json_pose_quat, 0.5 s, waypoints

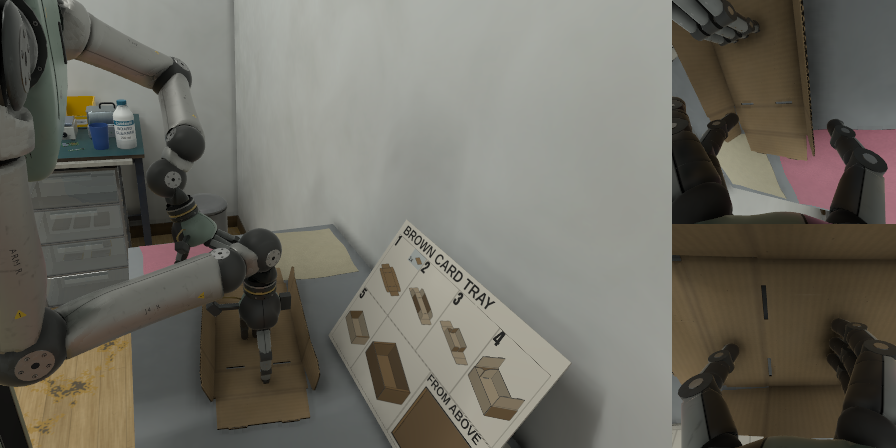R 398 -105 19, 1 1 -100, 12 99 1, 106, tips 0 -63 145, 23 60 147, 0 60 146, -23 60 147. L 351 90 90, 34 -16 -93, -83 42 -37, 105, tips 0 61 145, 23 -103 129, 0 -61 147, -23 -103 129. Base. Camera 202 -793 670, 39 80 -45, 91 -41 8
{"right": {"position": [0.398, -0.105, 0.019], "rotation": [0.005, 0.060, 0.998, 0.005], "gripper": 0.106, "thumb": [0.000, -0.063, 0.145], "index": [0.023, 0.060, 0.147], "middle": [0.000, 0.060, 0.146], "ring": [-0.023, 0.060, 0.147]}, "left": {"position": [0.351, 0.090, 0.090], "rotation": [0.104, -0.516, 0.835, -0.159], "gripper": 0.105, "thumb": [0.000, 0.061, 0.145], "index": [0.023, -0.103, 0.129], "middle": [0.000, -0.061, 0.147], "ring": [-0.023, -0.103, 0.129]}, "base": [0.000, 0.000, 0.000]}

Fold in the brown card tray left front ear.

{"right": {"position": [0.392, -0.106, 0.000], "rotation": [0.005, 0.050, 0.999, -0.002], "gripper": 0.090, "thumb": [0.000, -0.052, 0.148], "index": [0.023, 0.047, 0.150], "middle": [0.000, 0.061, 0.147]}, "left": {"position": [0.361, 0.108, 0.100], "rotation": [0.115, -0.503, 0.834, -0.196], "gripper": 0.109, "thumb": [0.000, 0.064, 0.145], "index": [0.023, -0.102, 0.129], "middle": [0.000, -0.063, 0.147]}}
